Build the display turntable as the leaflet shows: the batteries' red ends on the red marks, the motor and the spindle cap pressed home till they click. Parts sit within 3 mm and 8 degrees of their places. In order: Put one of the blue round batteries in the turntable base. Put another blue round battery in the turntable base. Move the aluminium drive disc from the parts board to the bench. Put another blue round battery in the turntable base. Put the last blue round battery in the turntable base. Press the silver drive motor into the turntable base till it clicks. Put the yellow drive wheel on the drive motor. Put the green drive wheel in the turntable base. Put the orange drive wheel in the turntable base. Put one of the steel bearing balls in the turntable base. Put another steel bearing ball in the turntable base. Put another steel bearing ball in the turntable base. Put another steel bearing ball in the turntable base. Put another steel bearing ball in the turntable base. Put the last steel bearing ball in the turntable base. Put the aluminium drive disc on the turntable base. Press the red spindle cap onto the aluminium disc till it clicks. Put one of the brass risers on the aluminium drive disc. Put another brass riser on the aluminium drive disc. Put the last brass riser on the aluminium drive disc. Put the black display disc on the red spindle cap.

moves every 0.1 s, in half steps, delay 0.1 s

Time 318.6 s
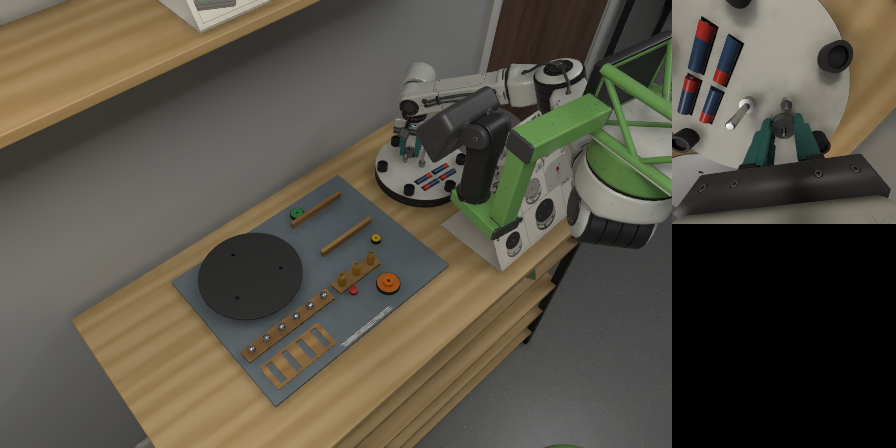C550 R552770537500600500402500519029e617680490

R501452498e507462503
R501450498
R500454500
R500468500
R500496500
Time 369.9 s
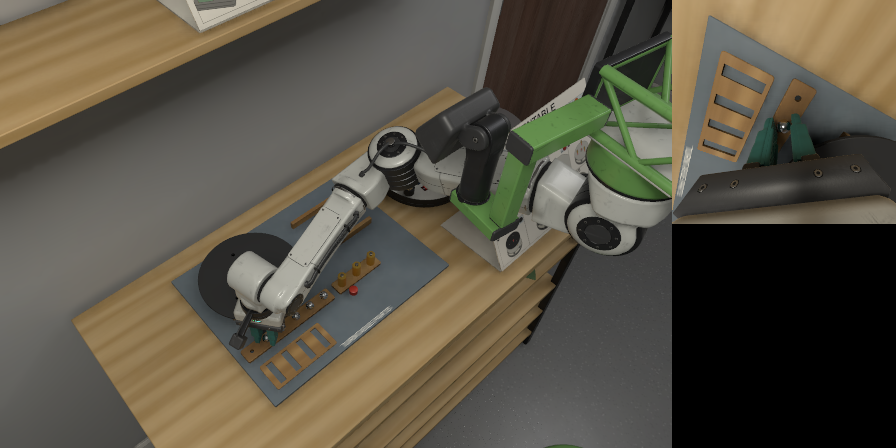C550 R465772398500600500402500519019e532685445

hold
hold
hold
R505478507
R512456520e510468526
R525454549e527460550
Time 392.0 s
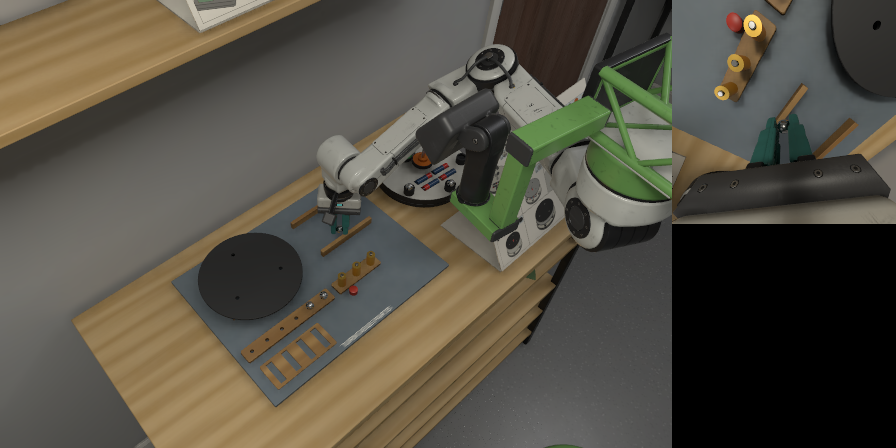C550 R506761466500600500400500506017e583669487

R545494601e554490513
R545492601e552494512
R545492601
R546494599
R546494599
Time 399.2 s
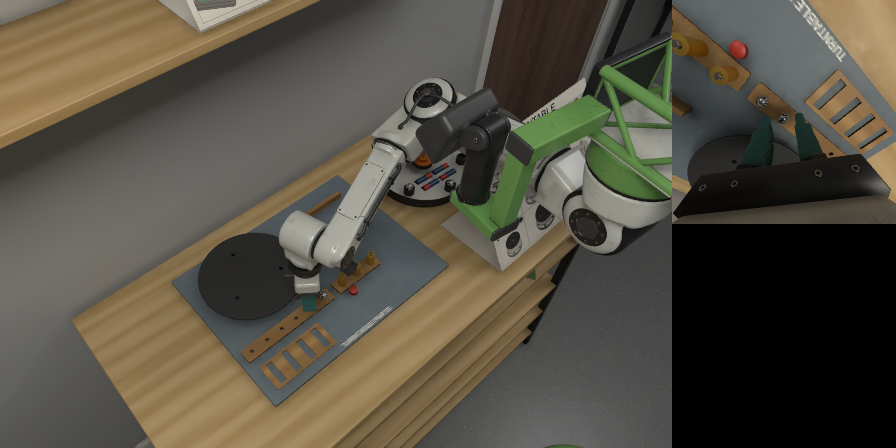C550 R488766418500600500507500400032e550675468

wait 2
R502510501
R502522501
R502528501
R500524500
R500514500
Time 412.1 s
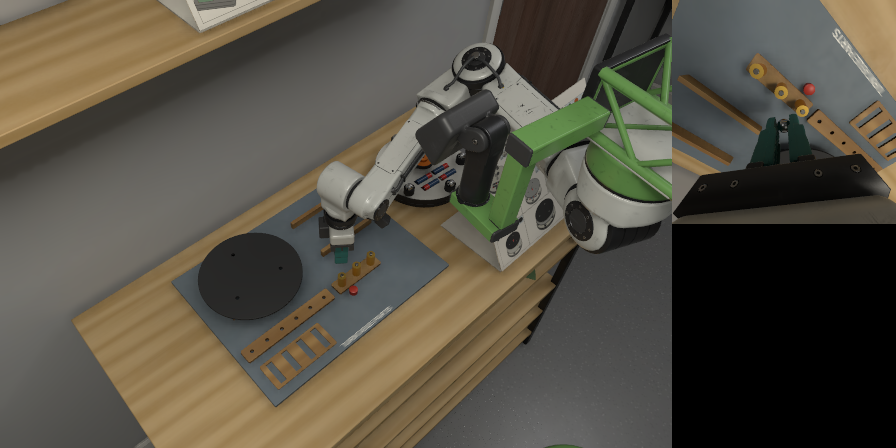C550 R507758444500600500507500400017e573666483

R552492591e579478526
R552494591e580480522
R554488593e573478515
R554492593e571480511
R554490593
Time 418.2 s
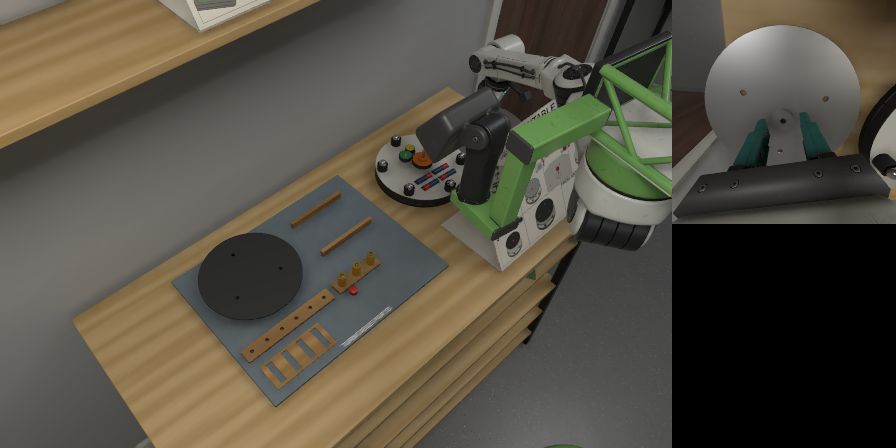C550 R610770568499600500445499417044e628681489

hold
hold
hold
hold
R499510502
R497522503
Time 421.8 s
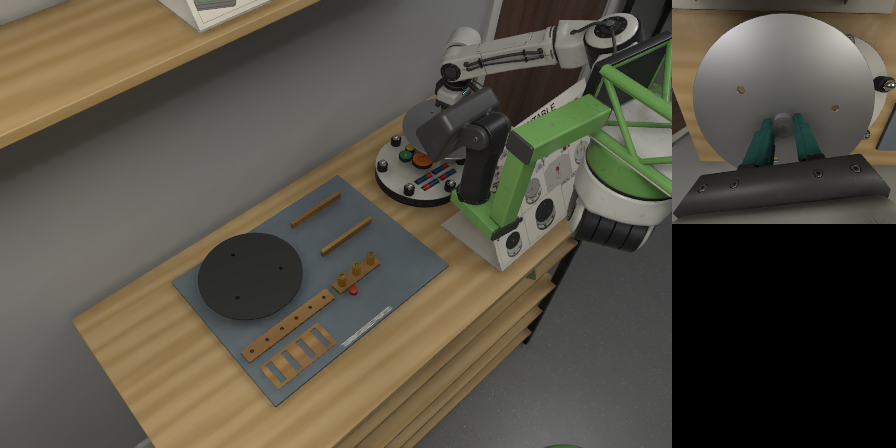C550 R573747538500600500440501420030e634654487

R424502435500502500500e464494507
R447522454500502500500e471508507
R474532479499502502500e482518506
R492522494e492514504
hold
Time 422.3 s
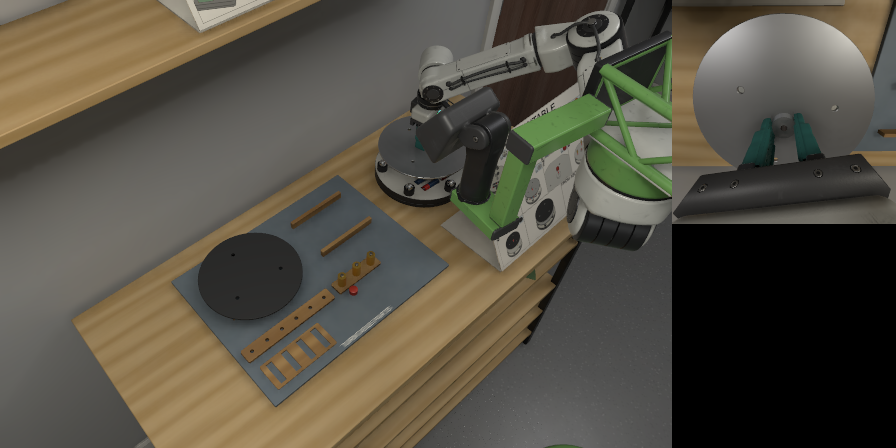C550 R559752527500600500438500421030e627654489

hold
hold
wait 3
R501502498
R501508498
R501508498
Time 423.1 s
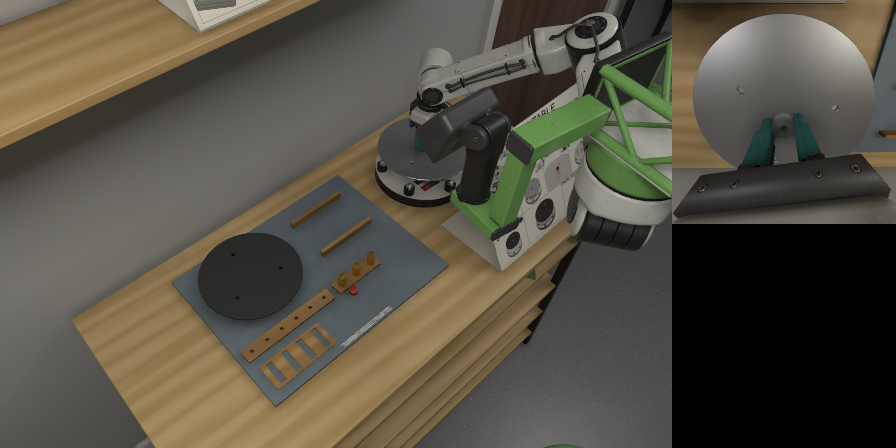C550 R559753526500600500438500421030e626655489

R500506500
R500512500
R501522498
R501522498
R500518500
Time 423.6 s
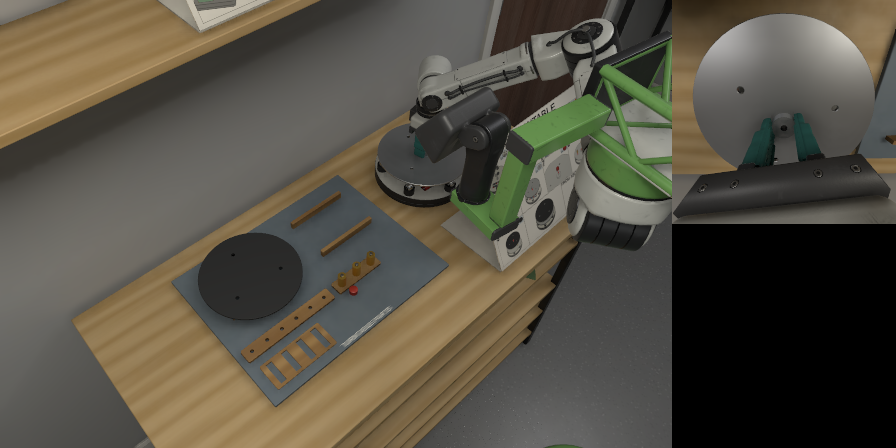C550 R559758526500600500438500421030e626658490

R500508500
hold
hold
hold
hold
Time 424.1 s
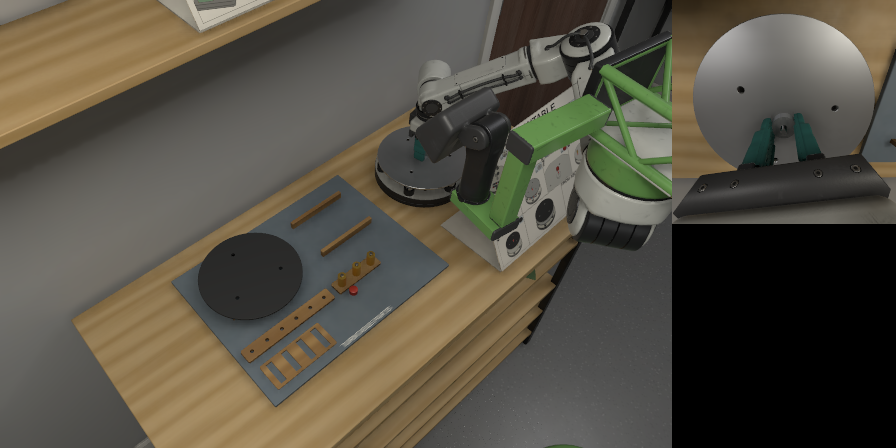C550 R559760526500600500438500421030e626660490

R500500500500502500513
hold
R501500498500500500500
hold
hold
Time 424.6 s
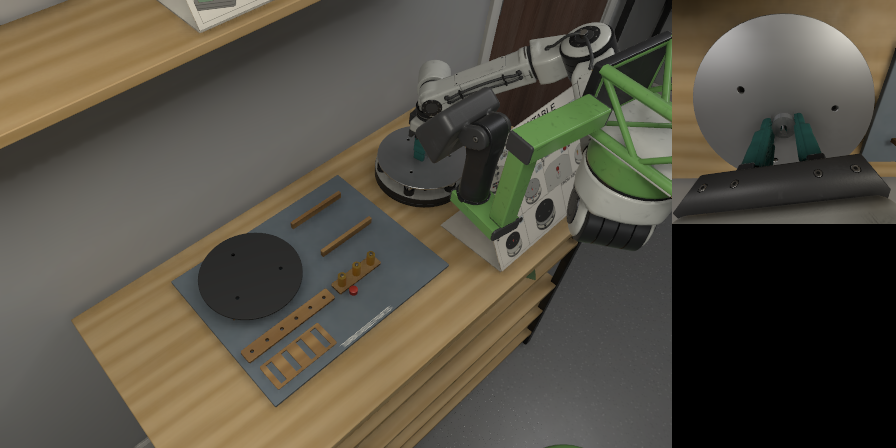C550 R559760526500600500438500422035e626660490

R500500500
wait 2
R500500500500500500460
R500498500500500500460
R500498500500500500460
R500498500500500500462
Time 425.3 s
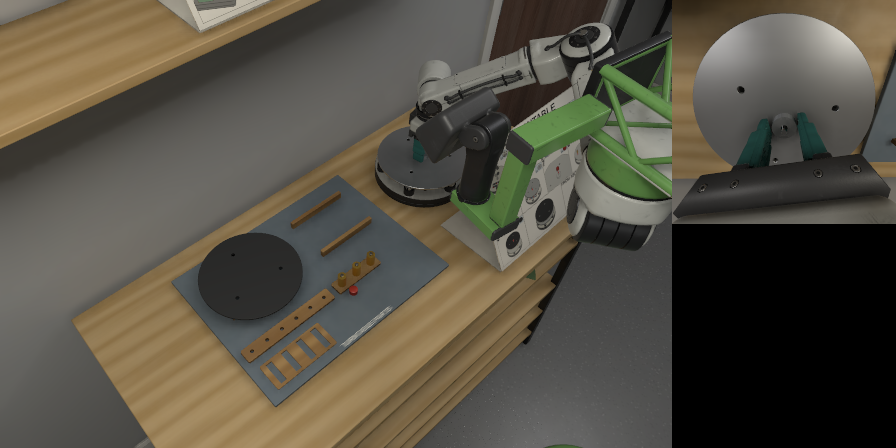C550 R559761526500600500438500422034e626660490

hold
hold
hold
R500500497500494500500e494494501
R501500498500490500500
R500500500500488500500
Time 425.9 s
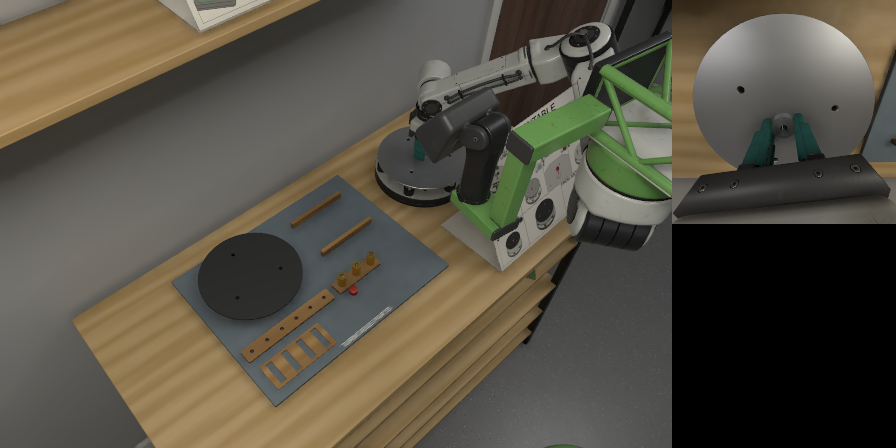C550 R559760526500600500439500421030e625660490

R500500500500486500500
R500500500500486500500
R500500500500490500500
R500500500500494500500
hold
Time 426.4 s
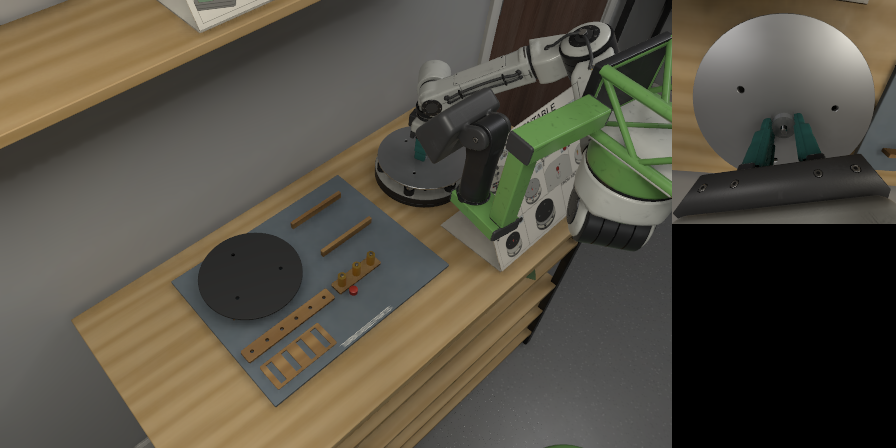C550 R559760526500600500448500415030e625660490

hold
hold
hold
R500500500500498500513
hold
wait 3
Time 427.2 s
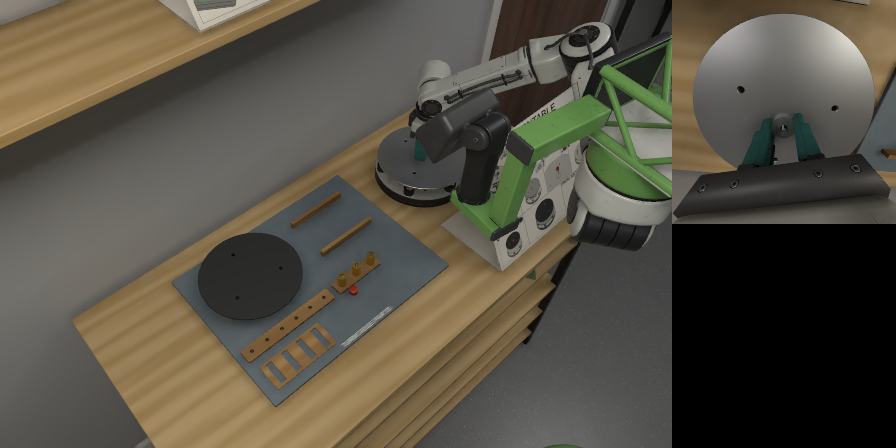C550 R559760526500600500448500414030e625660490

hold
hold
hold
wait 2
R500474497
R496454492500502500500
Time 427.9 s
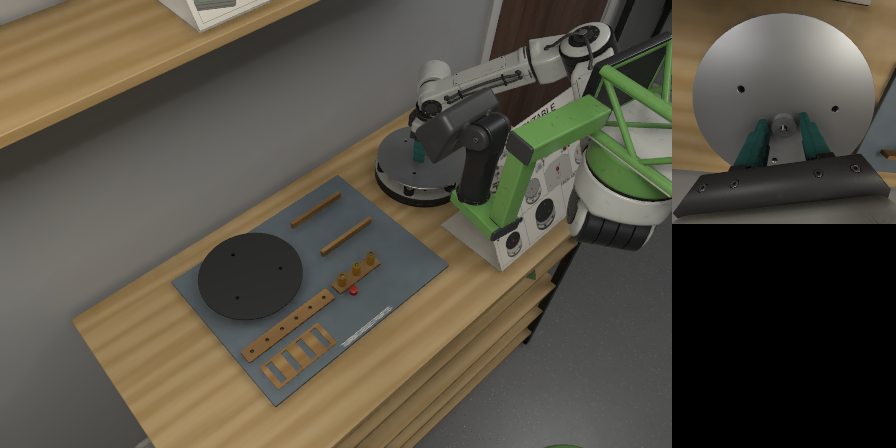C550 R559760526500600500449500414043e625660490

R485452465500506500500e502456494
R470468432500508500490
R460484413500508500500
R458500406500508500500
R456508402500508500500e470490502
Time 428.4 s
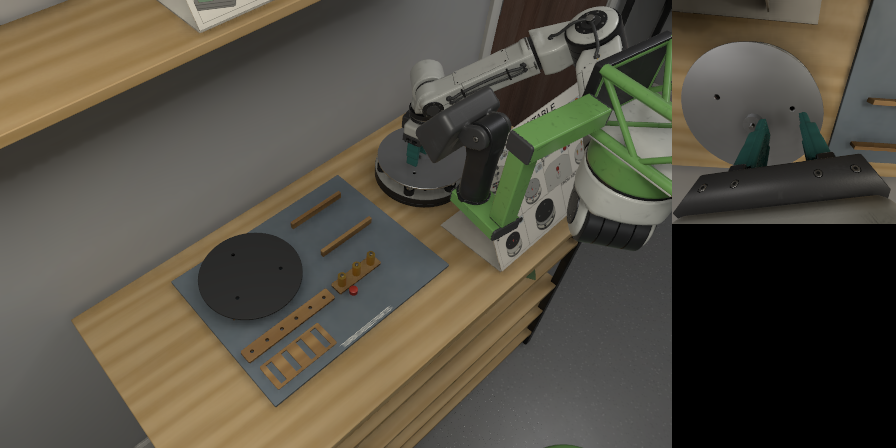C550 R552752512500600501444500417043e625651489

R456510402498508499500e462494503
R456510405498508499500e461502504
R456510405499508502500e461508504
R457510403499508502500e456510503
R457510403500508500500e449514502
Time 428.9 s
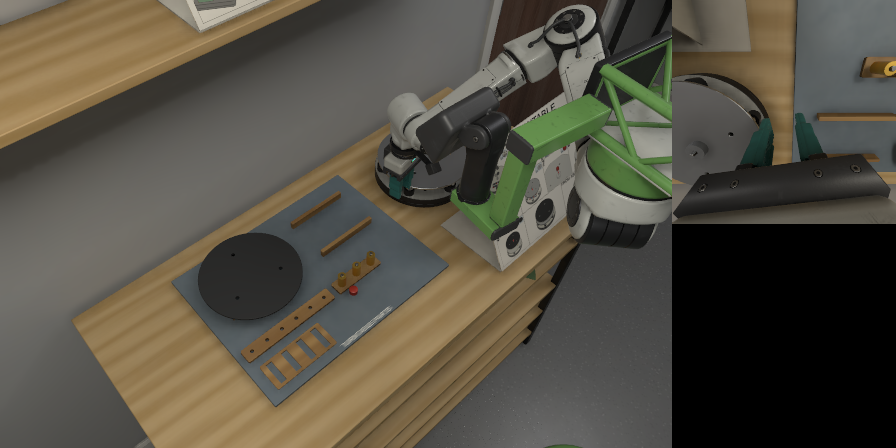C550 R540754486500600500438500422033e615651490

R456508405500508500500e440518501
R457508403500508500500e439522499
R457508403499508502500e434526495
R456508405499508502500e431526493
R456510405500508500500e422528488
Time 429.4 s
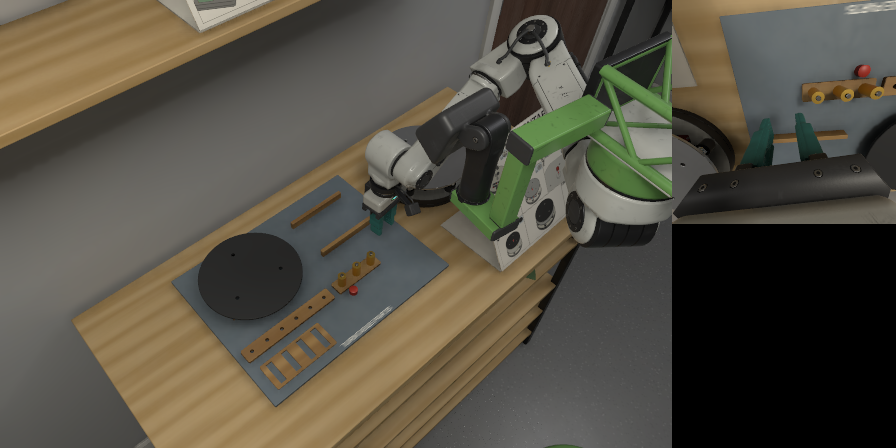C550 R528757460500600500432500427033e599656490

R457510403500506500500e419528483
R457512403500506500500e421532480
R458514406497508500500e424534477
R463524421499508502500
R471536440500508500500
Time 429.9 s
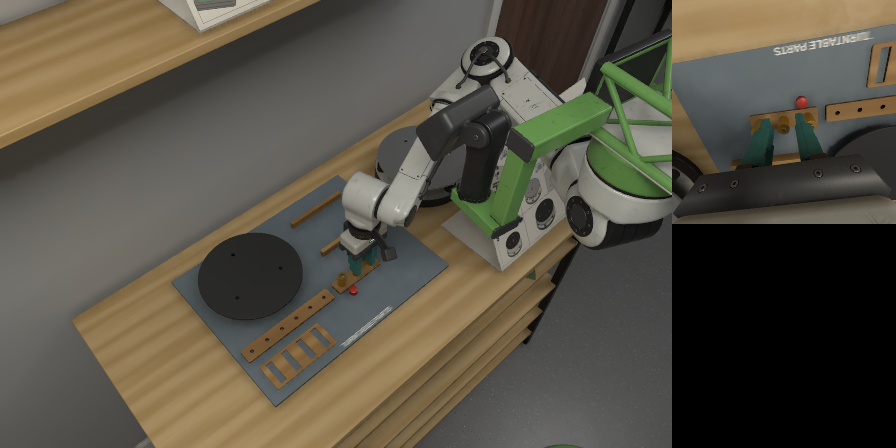C550 R516760434500600500427500432033e578664485

R485544467
R496536489
R501520498
hold
hold
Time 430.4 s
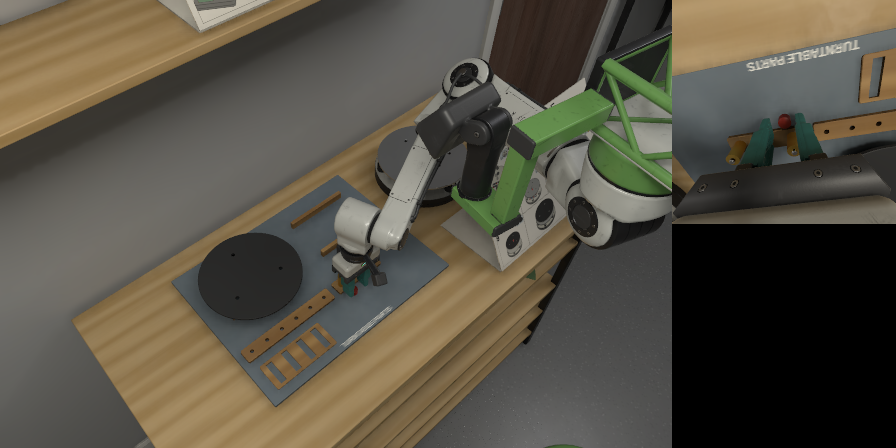C550 R513769428500600500425500434033e570674481

hold
R500500500
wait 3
R500512500
R499524502
R499528502
R502522501
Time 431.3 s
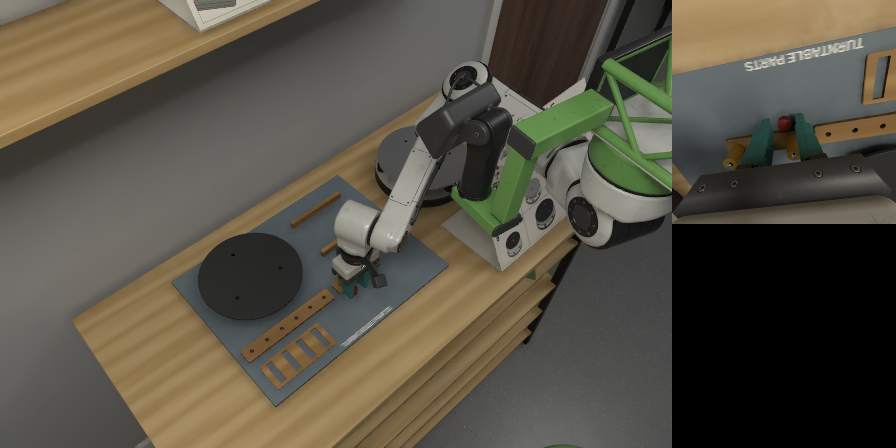C550 R513772429500600500425500434033e570676481

R503514500
hold
hold
R500498500500500500468
hold
hold
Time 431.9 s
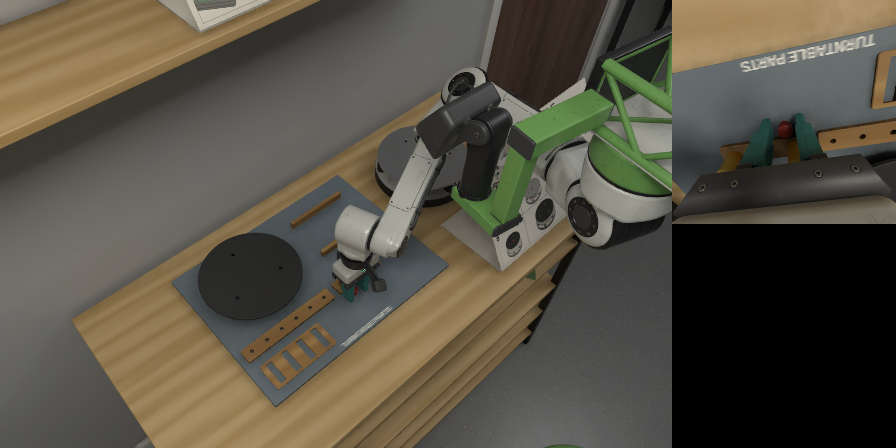C550 R513775429500600500425500434033e570678481

R500500500
hold
hold
hold
hold
R500474503
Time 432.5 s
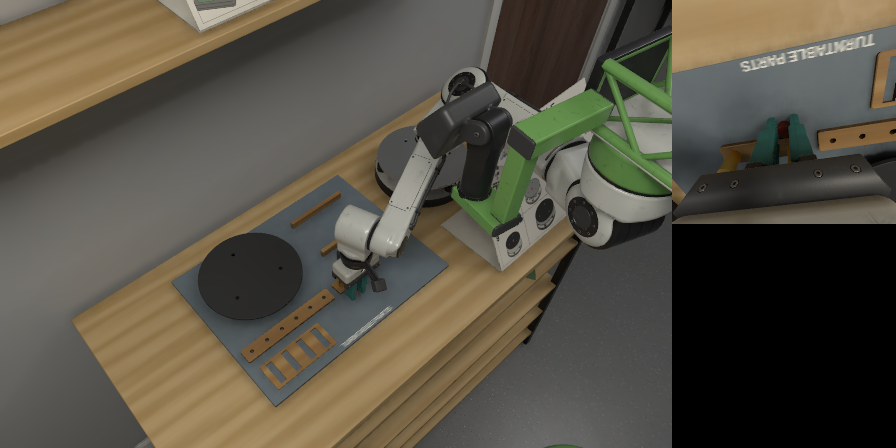C550 R513775429500600500425500434019e570678481

R505444509e510454510
R516428531e532436521
R527428555500500500500
R538446580
R544468592e585456528
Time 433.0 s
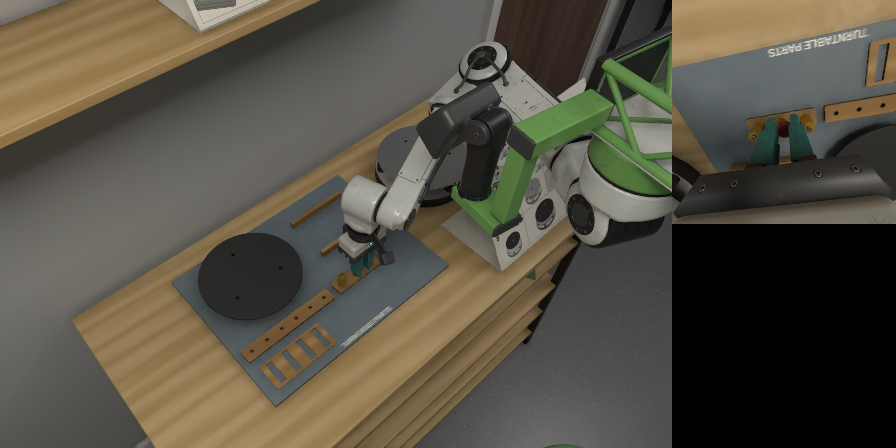C550 R518760438500600500425500434019e577667485

R547480597e583458521
R547482597e584462517
R547482600e581466512
R547484600e573468505
R547484600e568468501
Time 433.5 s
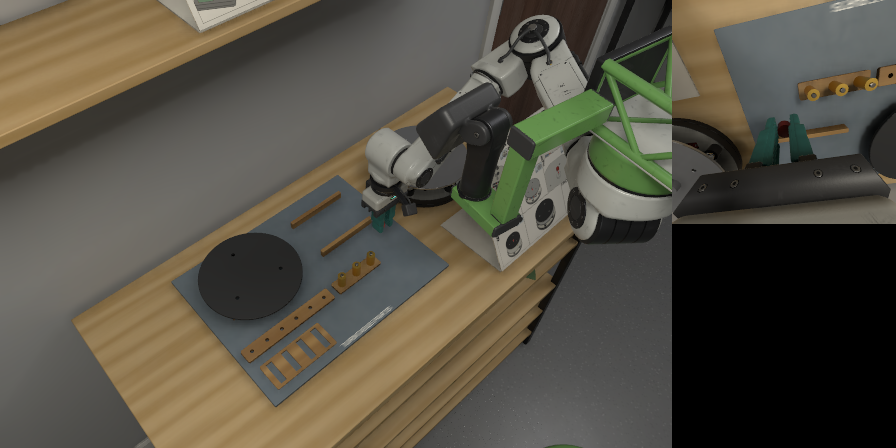C550 R530754464500600500425500434019e600656490

R547484597
R547482597
R547482597
R547482600e546480494
R547484600
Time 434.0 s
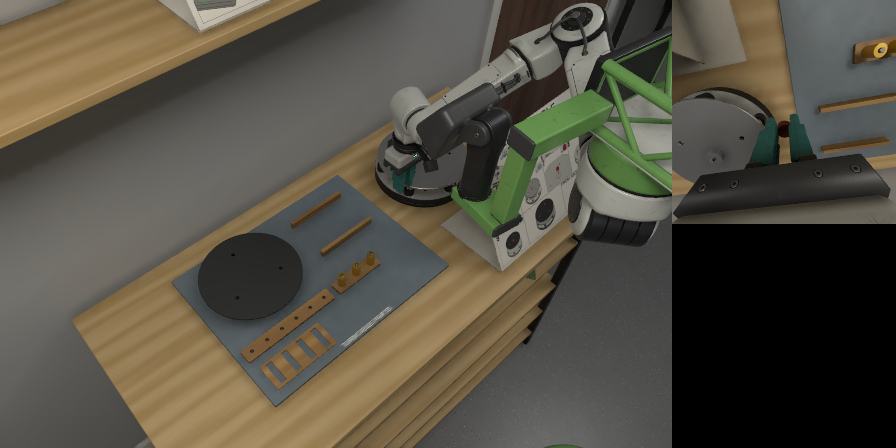C550 R544750491500600500425500434019e618650490

R547484597
R547484597
R546488599e524500496
R545496593e514506499
R533510568
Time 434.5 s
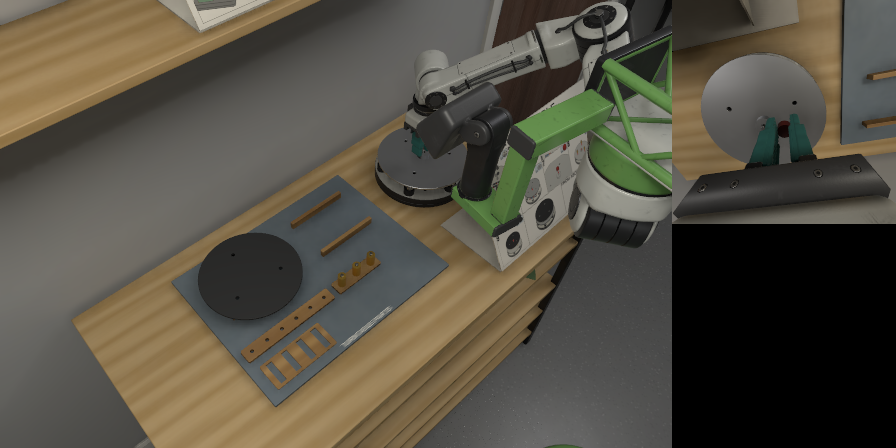C550 R556746518500600500425500434019e628649488

R520520539
R509516518
hold
hold
R498500499
hold
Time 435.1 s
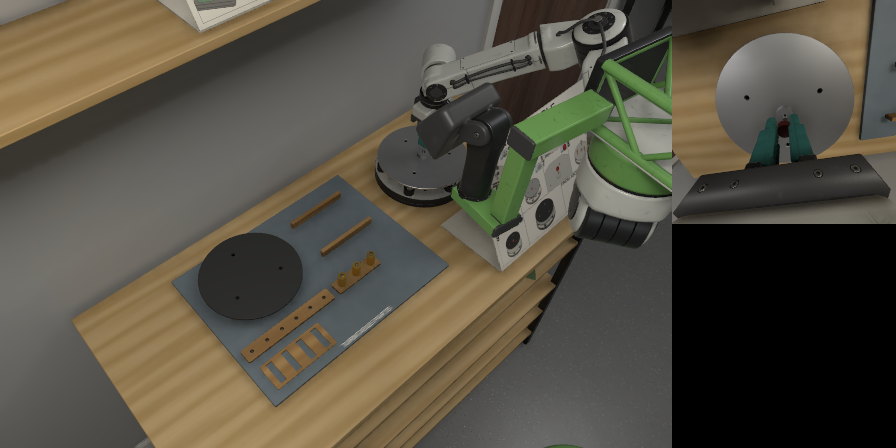C550 R560749525500600500425500434019e629652489

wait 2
R500514500
R500526497
R500528497
R500520500
R500516500
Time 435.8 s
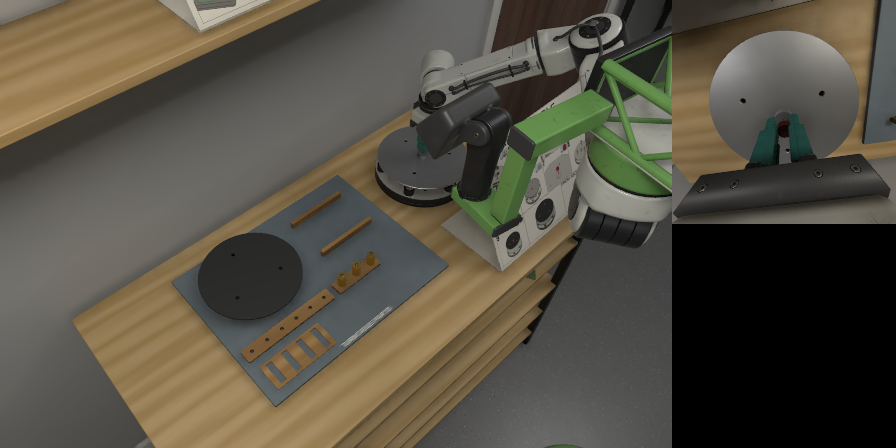C550 R560754525500600500425500434019e628656489

R500514500
R500512500
R500512500e497502500
R500512500e497502500
R500516500e493508502
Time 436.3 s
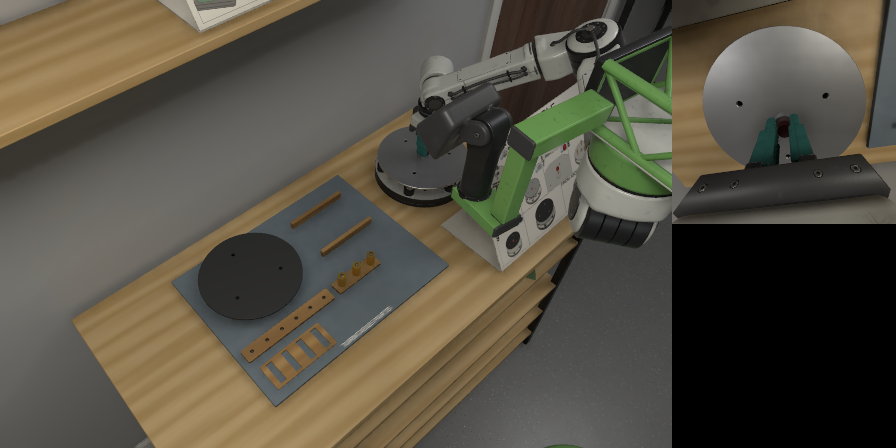C550 R560757525500600500425500434019e627658490

R500516500
hold
hold
R500506497
R500496497
hold
